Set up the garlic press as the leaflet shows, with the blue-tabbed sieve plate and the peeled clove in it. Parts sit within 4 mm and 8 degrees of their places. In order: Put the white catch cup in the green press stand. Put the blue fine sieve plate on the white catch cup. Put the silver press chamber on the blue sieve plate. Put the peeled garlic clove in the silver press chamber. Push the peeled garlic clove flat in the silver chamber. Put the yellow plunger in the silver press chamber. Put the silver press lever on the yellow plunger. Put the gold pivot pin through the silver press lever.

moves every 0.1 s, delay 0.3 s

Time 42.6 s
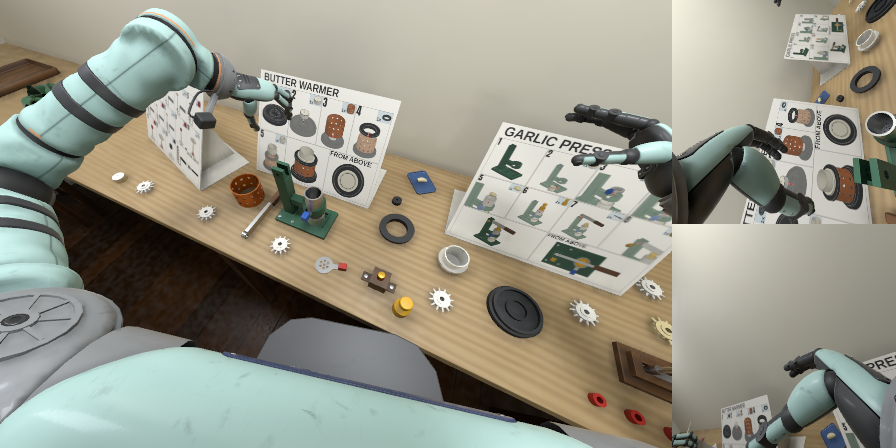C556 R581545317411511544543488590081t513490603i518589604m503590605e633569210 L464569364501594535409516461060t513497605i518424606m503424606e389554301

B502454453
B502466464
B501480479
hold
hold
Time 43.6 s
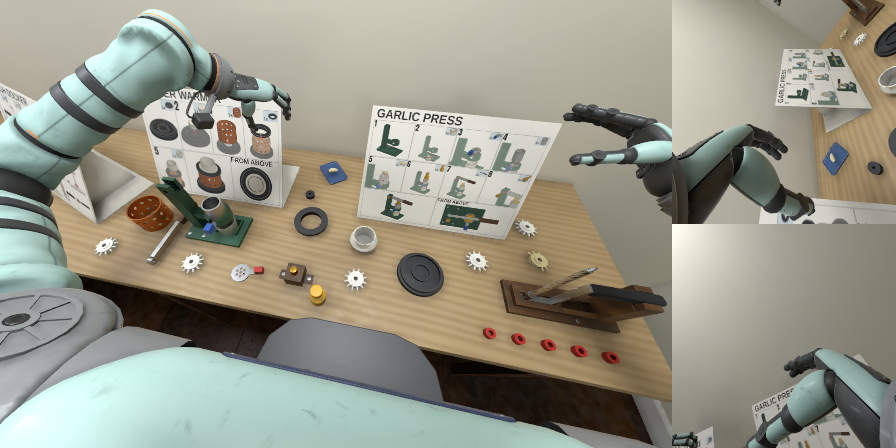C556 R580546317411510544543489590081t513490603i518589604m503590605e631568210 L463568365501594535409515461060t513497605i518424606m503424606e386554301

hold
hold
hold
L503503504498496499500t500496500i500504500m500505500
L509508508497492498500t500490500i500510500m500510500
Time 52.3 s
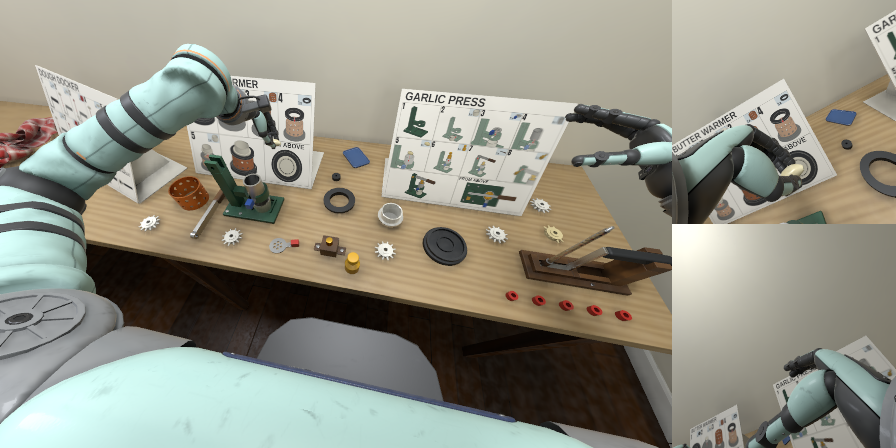C556 R580546317411510544543488590081t513490603i518589604m503590605e630569211 L461580364524597501503500400011t513473604i518450606m504449604e390561304

B479516500
B490508499
hold
hold
hold
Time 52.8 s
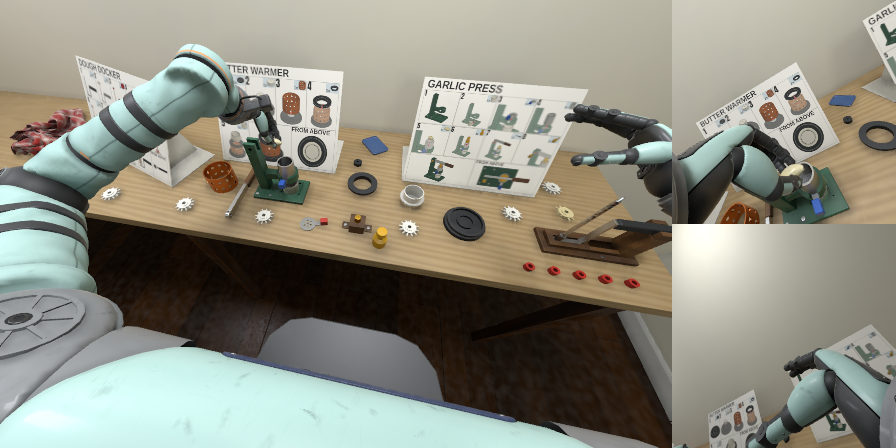C555 R581545318411510544543488590081t513490603i518589604m503590605e631569212 L461580365525597501503500400011t513473604i518450606m504449604e391561306

hold
hold
hold
hold
hold
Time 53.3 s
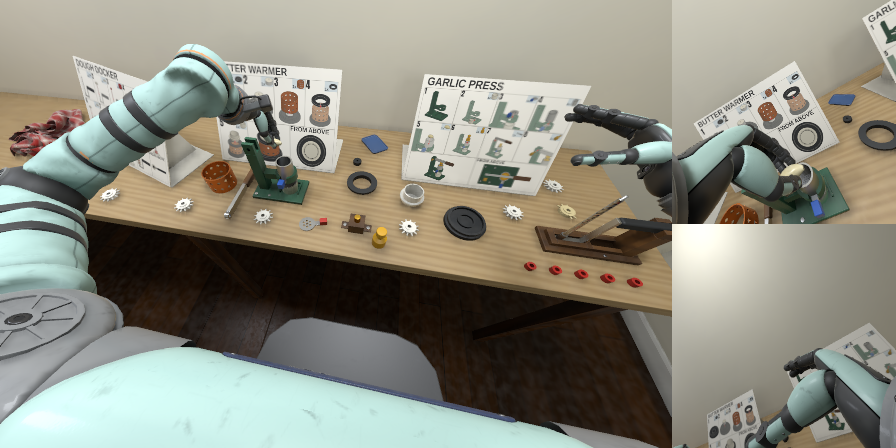C556 R580546317411509544543489590081t513490603i518589604m503590605e628568209 L461581364524597500503500400011t513473604i518450606m504449604e389561303

hold
L500503504500496500500
L499508507500491500500
L499514511500488500500
L500518515501485500500
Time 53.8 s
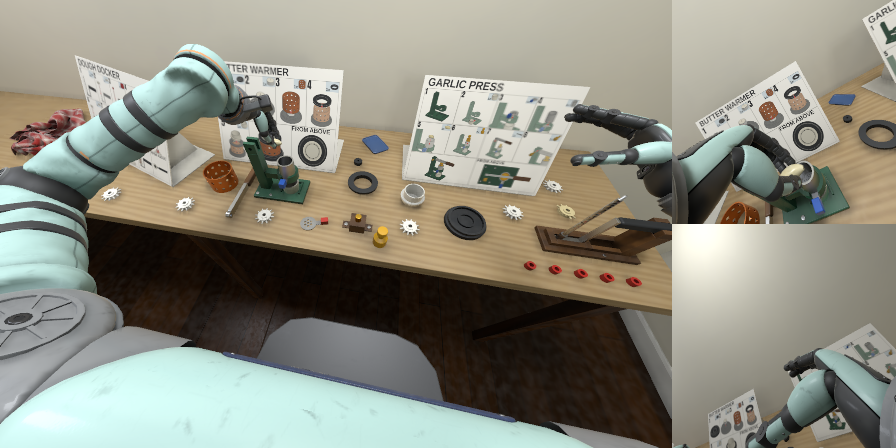C556 R580546317411510544543489590081t513490603i518589604m503590605e629569210 L461581364524597500503500400011t513473604i518450606m504449604e390561304

L500519517501483500500
L501518517501484500500
L501516514501486500500
L500514510500489500500
L499513505500493500500t501491497i499509496
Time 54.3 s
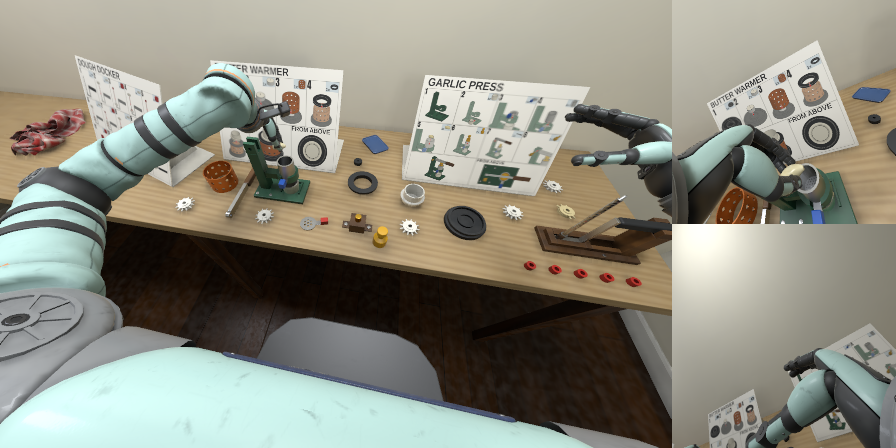C556 R580546317411510544543489590081t513490603i518589604m503590605e629569210 L461589372523597506527500404011t513473604i518450606m504449604e395565308

L499511502
L499506500
L499501499
hold
hold
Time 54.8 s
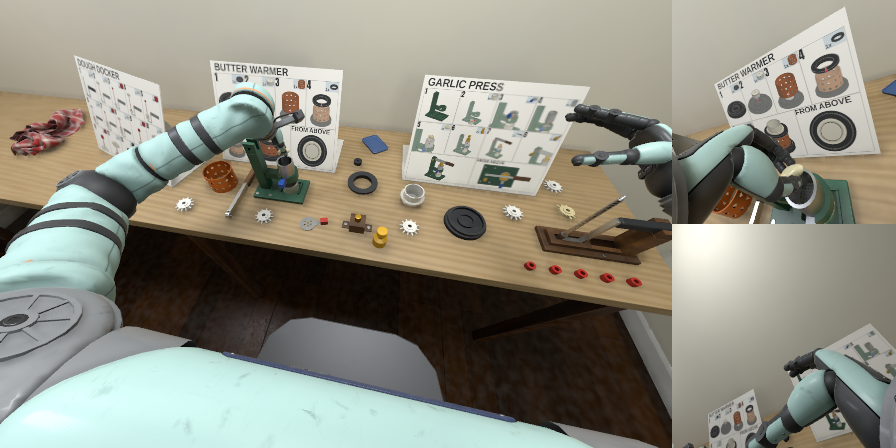C556 R580546317411510544543489590081t513490603i518589604m503590605e629569210 L461598378522597510543500410011t513474604i518451605m504449604e400569310

hold
L499504498t502489497i500507498m500502500
L498510496
L498510496
L499508498
hold
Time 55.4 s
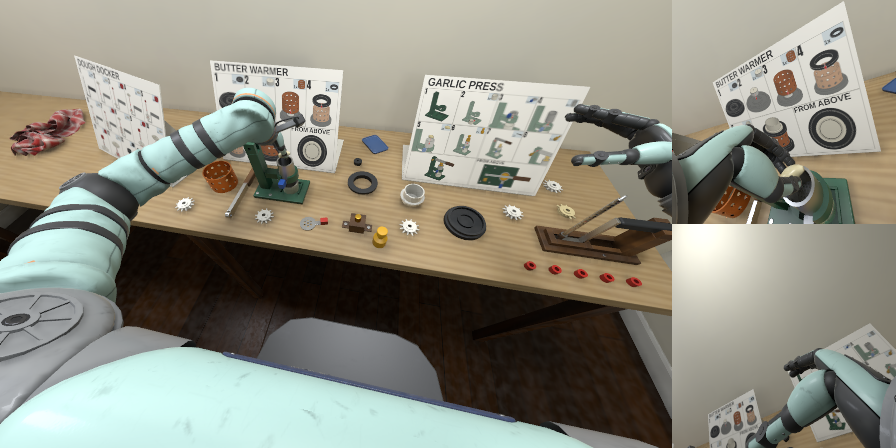C556 R580546317411509544543489590081t513490603i518589604m503590605e629569210 L461600377522597510543500410011t512474604i518450605m504449605e400570310

hold
hold
L499499499t501495499i499504499m500501500
Lt499500500i500501500m500501500
Lt500501500i500499500m500499500
Lt500501500i500498500m500498500
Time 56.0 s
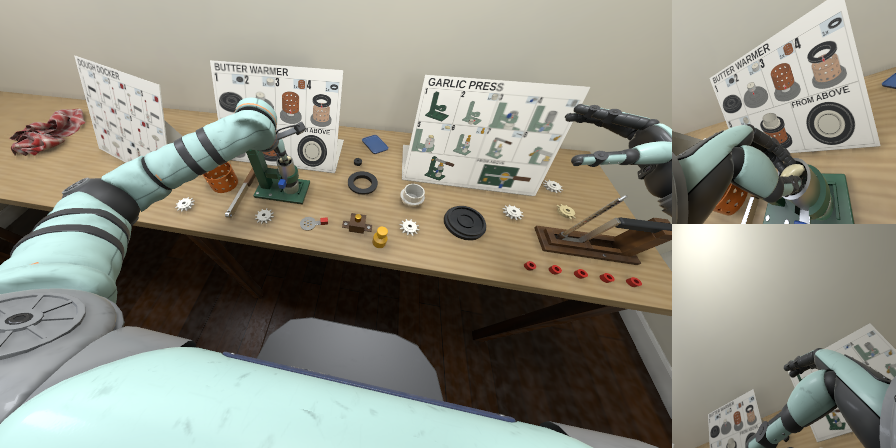C556 R580546317411509544543489590081t513490603i518589604m503590605e629569210 L461603377522597510543500410011t513474604i518450605m503449605e400572309

Lt500502500i500498500m500497500
Lt500503500i500497500m500497500
Lt500508500i500490500m500490500
Lt501514500i500485500m500485500
Lt501522500i500482500m500476500
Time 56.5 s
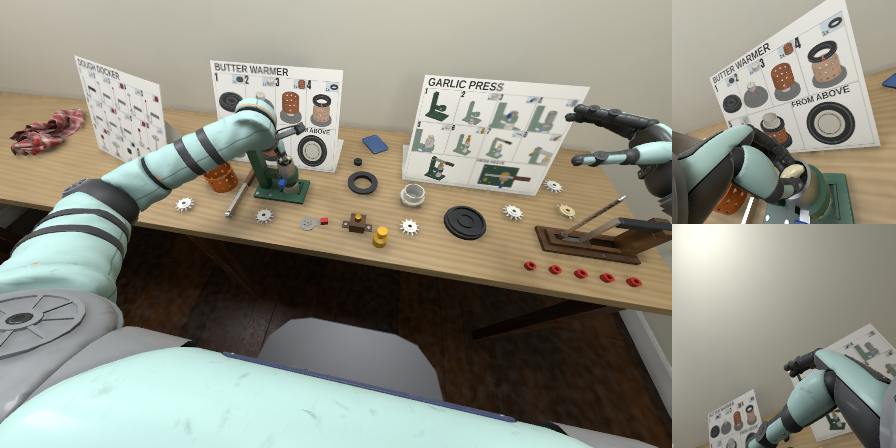C556 R580546317411509544543489590081t513490603i518589604m503590605e629569210 L461603377522597510543500410015t512476604i518448606m503448605e400572309

Lt501529499i500482500m500471499
Lt500516500i500486500m500471497
Lt500506500m500478496
Lt500498500m500499500
Lm500509503
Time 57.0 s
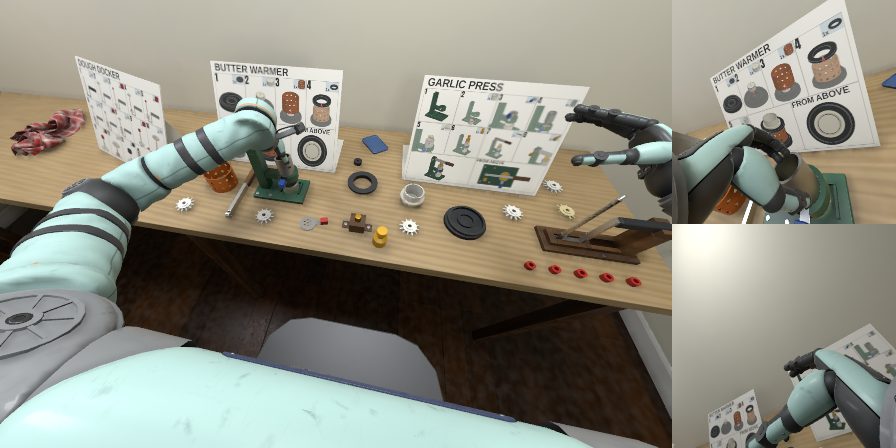C556 R580546317411509544543489590081t513490603i518589604m503590605e629569210 L461603377522597511543500410057t513497605i518428606m503426605e400572309

Lt500499500m500512503
hold
hold
hold
L499492500
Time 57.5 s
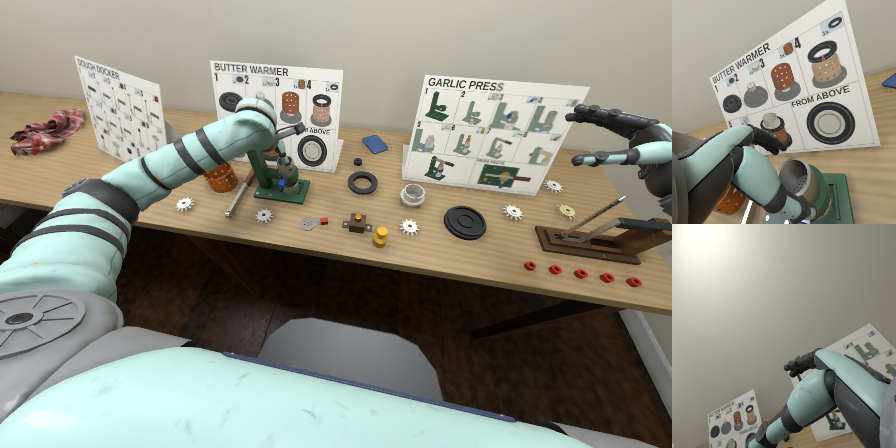C556 R580546317411509544543489590081t513490603i518589604m503590605e629569210 L461603377522597510543500410071t513502604i518420606m503416605e400572309

L497481500500500501500
L489477505501500506500
L478480513501500511500
L472485518501500514500
L472488518501500514500
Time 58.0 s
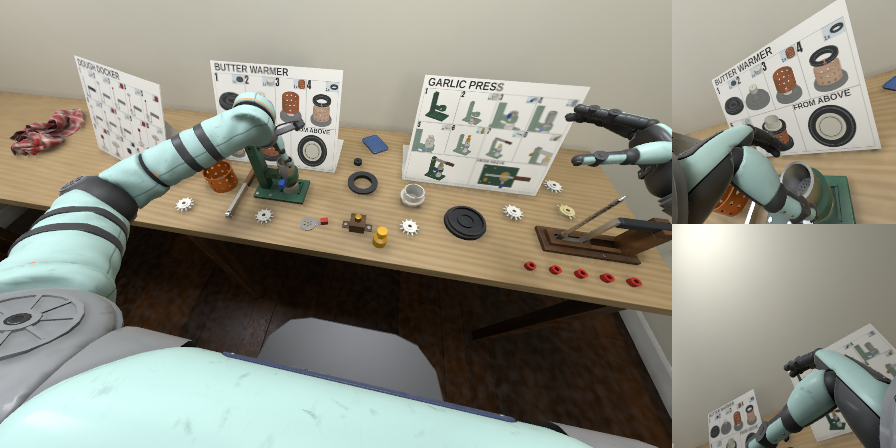C556 R580546317411509544543489590081t513490603i518589604m503590605e629569210 L460600377521597510543500410070t513502605i518420606m503419605e400570309

L477490514501500511500
L483493509501500508500
L490495505501500505500
hold
L499498499500500501500
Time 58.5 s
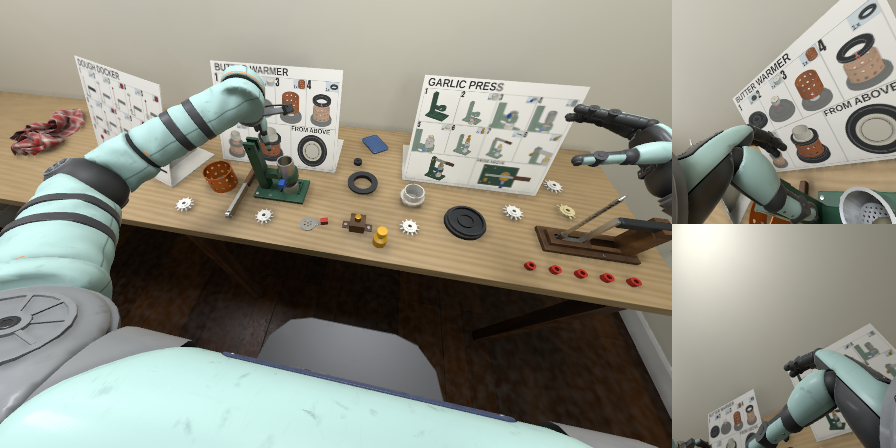C556 R580546317411510544543489590081t513490603i518589604m503590605e629569210 L447592386499599512542511410070t513502605i518420606m503419605e400564312

hold
hold
hold
hold
L509506498498500498500t500506499i500493499m500494500
